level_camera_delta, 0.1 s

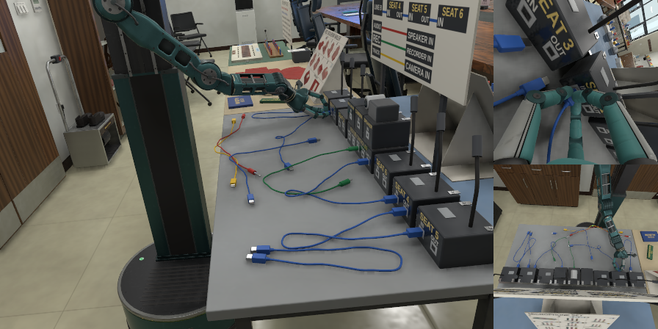R 258 469 1420, 89 46 4, 27 -45 -85, 5, tips 0 -14 152, 2 1 145, -14 8 151. Base. Camera 508, -4 43 90, 99 10 0

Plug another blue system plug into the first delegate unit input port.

R511499500499500503505t499525484i489494493m528478476 B500500500
